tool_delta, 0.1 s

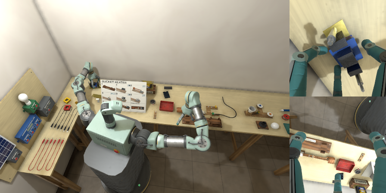R 283 1044 654, 0 100 0, -93 0 38, 142, tips 0 -82 147, 71 41 147, -71 41 147. L -568 1262 1240, 0 100 0, 6 0 -100, 73, tips 0 65 146, 29 -17 147, -29 -17 146. Base. Camera 1300, -2 77 64, 100 2 0

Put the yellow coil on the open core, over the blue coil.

R500500500500500500500 L499501461500500500499t500500501i500500500m500500500 B500500500
